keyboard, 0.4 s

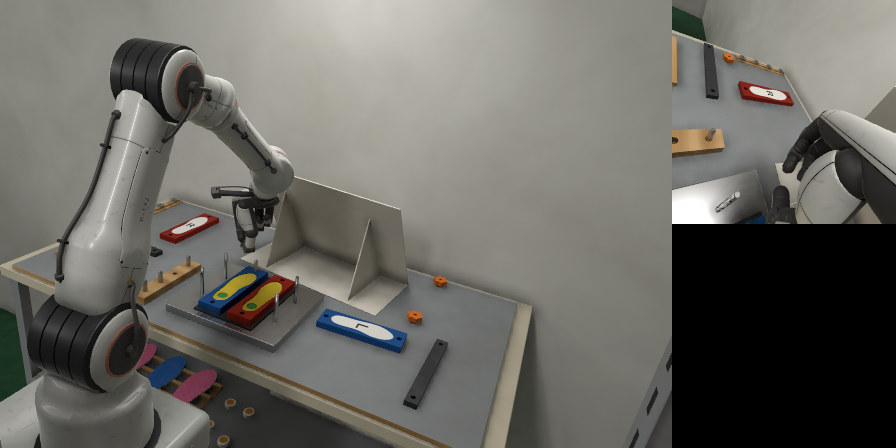R -168 588 1176, -1 100 5, -35 -5 94, 9, tips 24 45 154, 25 89 157, 9 61 105, -14 58 94, -30 55 85. Base. Camera 683, 4 39 92, 99 -11 0

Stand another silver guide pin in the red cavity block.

> a85 f2 w3 j1 x1
